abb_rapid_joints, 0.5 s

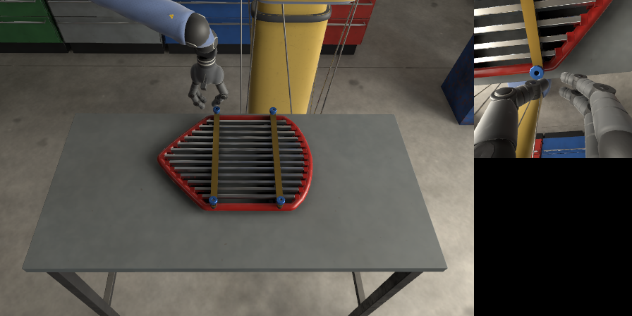R joints 74 65 -122 141 -62 -40 -104, 324 -328 925, 1 0 -100, -15 -99 0, 20, tips 0 -19 175, 15 23 178, -15 23 178. Torso joints 932. Base. Camera 1266 -232 1881, -59 1 -81, -1 100 1
MoveAbsJ [73.8,64.6,-121.7,140.6,-62.0,-39.9,-103.6], vmax, fine, tool0;
g_MoveTo 20.1;
Set_thumb [0.0,-19.4,174.6];
Set_index [15.2,23.2,178.0];
Set_middle [-15.2,23.2,178.1];
Set_torso [932.0];
Set_base [0.0,0.0,0.0];

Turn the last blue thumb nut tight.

MoveAbsJ [75.8,62.8,-120.6,137.7,-62.6,-36.0,-103.7], vmax, fine, tool0;
g_MoveTo 27.4;
Set_thumb [0.0,-26.4,177.6];
Set_index [15.2,23.0,178.0];
Set_middle [-15.2,23.5,178.0];
Set_base [-0.2,0.0,-0.1];
